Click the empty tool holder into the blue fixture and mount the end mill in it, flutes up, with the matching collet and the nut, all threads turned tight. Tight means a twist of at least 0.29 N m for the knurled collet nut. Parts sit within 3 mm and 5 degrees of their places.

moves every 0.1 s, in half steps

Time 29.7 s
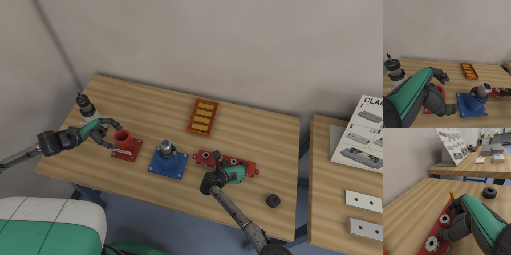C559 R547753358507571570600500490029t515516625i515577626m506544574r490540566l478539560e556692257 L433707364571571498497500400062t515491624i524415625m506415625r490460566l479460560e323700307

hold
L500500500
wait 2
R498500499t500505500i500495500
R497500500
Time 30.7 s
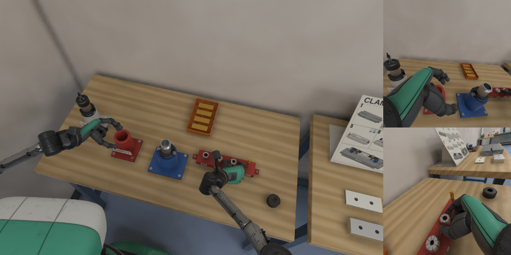C559 R547753358507571570600500490017t515525625i515569626m506544574r490540566l478539560e556692258 L433707364571571498496500400062t515491624i524415625m506415625r490460566l479460560e323700307

Rt500505500i500494500
Rt500505500i499500500
Rt500505499i500494499r500500499
Rt501512497i502485496m500500497r500500497l501500498
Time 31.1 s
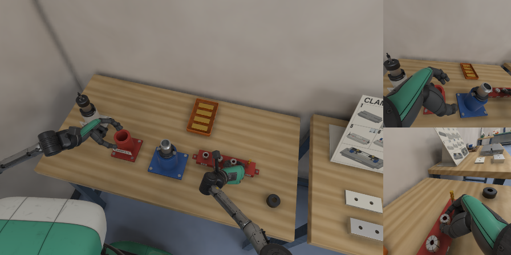C559 R547753358507571570600500490013t515527625i515567626m506544574r490540566l478539560e556692258 L433707364571571498497500400062t515491624i524415625m506415625r490460566l479460560e323700307

Rt502519494i504478493
Rt502521493i504477492m500500497r500500497l501500497
Rt501522493i503476492m500500497r500500497
Rt502522493m500500497r500500497l500500498
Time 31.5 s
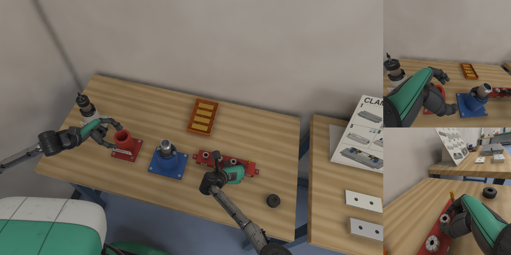C559 R547753358507571570600500490012t515528624i515566626m507544570r490540562l479539556e556692258 L433707364571571498496500400062t515491624i524415625m506415625r490460566l479460560e323700307

Rm500500497r500500497l500500498
R498496499m500500497r500500497l500500498
R498482499
R498466499m500500497r500501498l500501498
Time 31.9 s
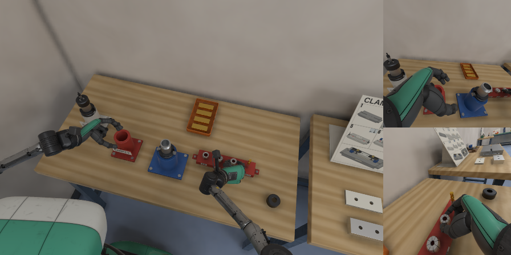C559 R547751358507571570600500490012t515528625i515565626m507544567r490540559l479540554e557692257 L433708364571571498496500400062t515491624i524415625m506415625r490460566l479460560e323700307

R498454499
R496444499500498500500m500500497r500501498l500501498
R482434501500488500500e508472483
R463426501500480500500e508470483
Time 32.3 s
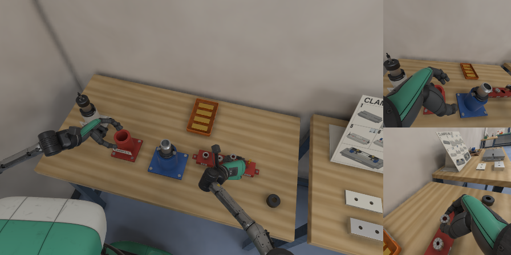C559 R544739358503572570600500496012t515528625i515565626m507544563r490541557l478541552e558688255 L433707364571571498496500400062t515491624i524415625m506415625r490460566l479460560e323700307

R452422500500474500500m500501499r499501499l500501499e507472482
R446420500500470500500
R446418503501470498500
R446420500500470500500r500502500
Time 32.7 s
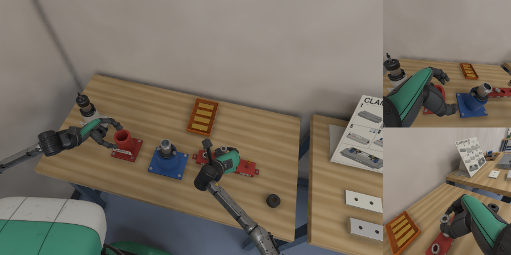C559 R532722358489572569599500517012t515528625i515565626m507545562r490542556l478542551e559683251 L433707364571571498496500400062t515491624i524415625m506415625r490460566l479460560e323700307

R440422501500468500500
R436428503502468501500
R426440502502468501500
R418452503500468500500
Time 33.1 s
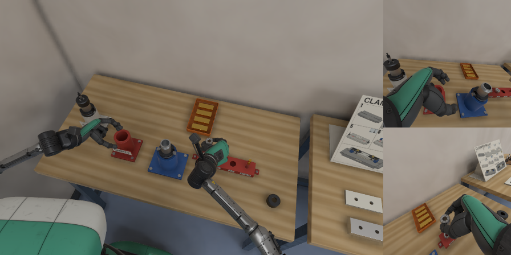C559 R519709358474571565593500537012t515528625i515565626m507545562r490543556l478542551e559679250 L433707364571571498496500400062t515491624i524415625m506415625r490460566l479460560e323700307

R412468504500468500500e495490529
R407482505500470500500e495492535
R405492503501470498500e490498541
R405496503502470501500
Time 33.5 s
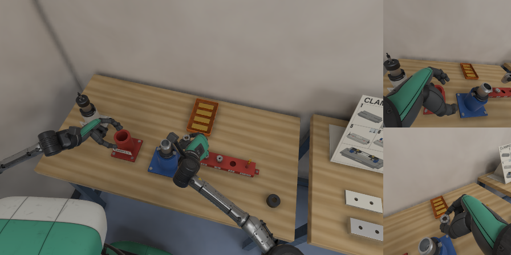C559 R496705359459572556581500559012t515528625i515565626m507545562r490543556l478542551e558678258 L433707364571571498497500400062t515491624i524415625m506415625r490460566l479460560e323700307

R409500504502472501500
R418502503500476500500
R436500503500482500500
R460498502500488500500
